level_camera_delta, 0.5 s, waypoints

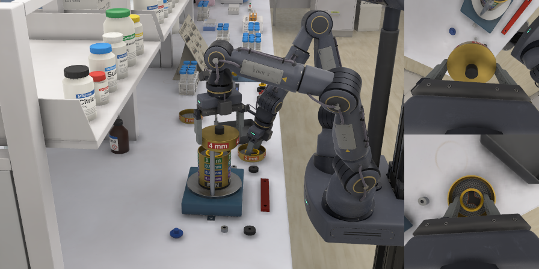R 182 911 1786, -24 95 17, 56 0 83, 54. L 40 608 1282, 0 100 0, 93 0 36, 106. Base. Camera 937, 0 43 90, 100 1 0

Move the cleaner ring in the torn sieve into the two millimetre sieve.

R477458536500500500488 L499499500500499500486 B500500500
